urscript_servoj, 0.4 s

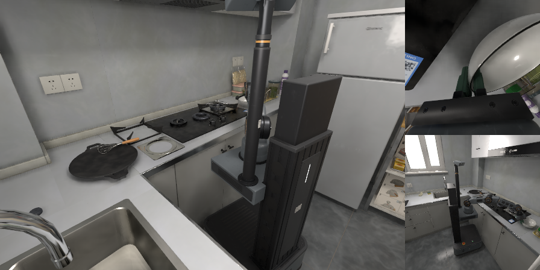R joints 42 62 41 -10 50 76, 570 -497 31, 24 -40 -88, 87 -32 38, 8. Torso joints 369. Base. Camera -522 709 512, 75 -50 -44, -56 -83 -1
servoj([0.7362, 1.0800, 0.7239, -0.1817, 0.8805, 1.3329])
rq_move(234)
set_torso([0.369])
set_base([0.000, 0.000, 0.0000])

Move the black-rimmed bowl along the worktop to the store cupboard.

servoj([0.7347, 1.0716, 0.7496, -0.1927, 0.8561, 1.3427])
rq_move(179)
